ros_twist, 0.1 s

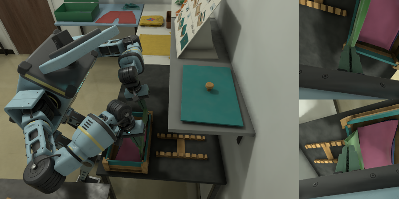R 522 -286 167, 27 1 -96, -96 -5 -27, 2. L 510 -68 167, 28 2 -96, -96 -5 -28, 2. Base. Camera 659 -770 910, -12 71 -70, 99 14 -3

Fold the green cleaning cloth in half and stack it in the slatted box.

right_twist: {linear: {x: -0.040, y: -0.001, z: -0.063}, angular: {x: 0.00, y: 0.00, z: 0.00}}
right_gripper: {position: 0.001}
left_twist: {linear: {x: -0.039, y: -0.001, z: -0.063}, angular: {x: 0.00, y: 0.00, z: 0.00}}
left_gripper: {position: 0.001}
cmd_vel: {linear: {x: 0.000, y: 0.000}, angular: {z: 0.00}}
